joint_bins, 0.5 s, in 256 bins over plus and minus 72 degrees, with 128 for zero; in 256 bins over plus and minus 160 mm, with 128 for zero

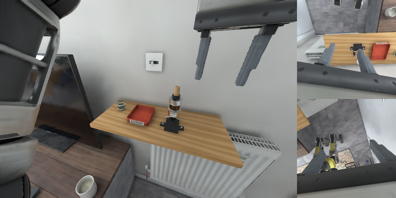R joints -4 146 18 67 142 -115 1, 341 -390 1299, 0 0 -100, 0 -100 0, 110. L joints 145 12 -104 79 -37 100 -119, 347 14 1222, 0 0 -100, 9 100 0, 56. Torso joints 369. Base. Head 28 28. Camera 121 43 1270, 78 42 -47, 47 -88 0

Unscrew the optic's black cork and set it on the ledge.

128 128 128 128 128 128 128 255 111 137 122 112 108 132 90 131 128 128 128 128 128 128
